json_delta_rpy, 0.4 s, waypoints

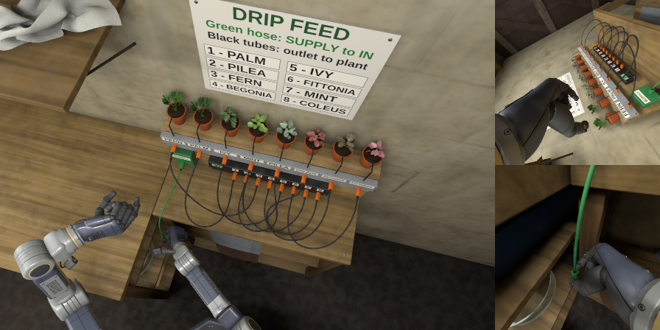R 499 325 602, -15 57 -81, 99 16 -7, 8, tips 15 30 125, 15 64 125, 6 43 74, -10 40 66, -21 39 60. L 512 324 1122, 97 0 -26, -1 100 -1, 32, tips 15 -14 124, 15 -79 125, 6 -44 74, -10 -40 66, -22 -39 60. Base. Camera 345 -47 1985, 36 9 -93, 25 -97 1

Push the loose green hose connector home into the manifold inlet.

{"right": {"grip": 0.00, "thumb": {"thumb_x": 0.1, "thumb_y": 7.8, "thumb_z": 0.0}, "index": {"index_x": 0.1, "index_y": -6.9, "index_z": 0.0}, "middle": {"middle_x": -0.1, "middle_y": 0.1, "middle_z": -0.4}, "ring": {"ring_x": 0.0, "ring_y": 0.1, "ring_z": -0.4}, "little": {"little_x": 0.3, "little_y": 0.1, "little_z": -0.4}}, "left": {"position": {"x": 0.0, "y": 0.2, "z": -0.1}, "grip": 0.33, "thumb": {"thumb_x": 0.1, "thumb_y": -0.1, "thumb_z": 0.0}, "index": {"index_x": -0.3, "index_y": -0.1, "index_z": -0.2}, "middle": {"middle_x": -0.5, "middle_y": -0.2, "middle_z": -0.7}, "ring": {"ring_x": 0.0, "ring_y": 0.0, "ring_z": 0.1}, "little": {"little_x": 0.6, "little_y": -0.4, "little_z": -0.4}}, "base": {"forward": 0.1, "left": 0.0, "turn_left": 0.0}}
